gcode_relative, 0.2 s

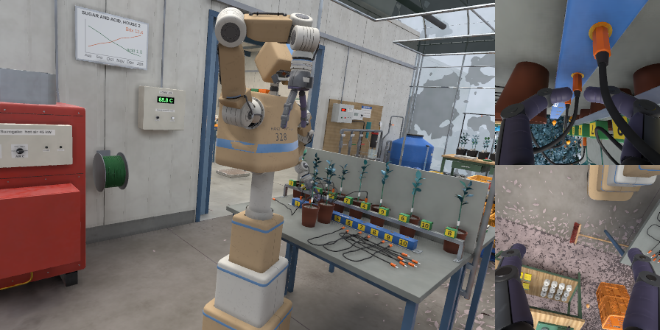R 275 -363 582, 0 0 -100, 0 100 0, 126, tips 0 -74 146, 0 74 147. L 75 633 77, 60 -7 -80, 2 100 -7, 12, tips 0 15 128, 0 -13 131. Base. Camera 648 -1255 625, -49 85 -18, 85 52 9

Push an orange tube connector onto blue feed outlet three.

T1 G91 G1 X-1.3 Y-0.1 Z0.2
T2 G91 G1 X-21.3 Y-4.7 Z28.9 A0.4 B2.3 C-1.5 S24.0
T2 M100 (thumb) 0.0 1.6 1.1
T2 M100 (index) 0.0 -4.4 0.0
